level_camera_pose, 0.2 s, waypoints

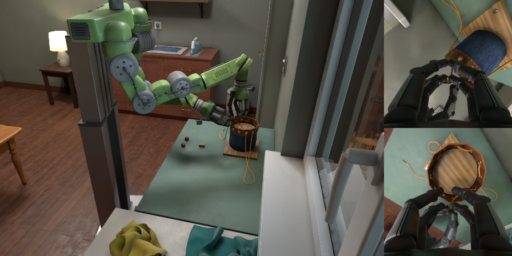R 224 641 1276, -2 100 -1, 53 0 -85, 14, tips 19 -15 147, 18 15 147, -18 15 147, -18 -15 147. L 179 661 1243, 88 38 -30, -7 72 69, 0, tips 19 6 146, 18 -7 145, -18 -8 147, -18 9 146. Base. Camera 1638, 0 49 87, 100 0 0
R556660569498600499553500415014t500500500i500500500m500500500r500500500 L545665561588538470493572569000t500500500i500500500m500500500r500500500 B500500500

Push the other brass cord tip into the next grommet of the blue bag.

Lt500499499i500503499m500504498r500496499
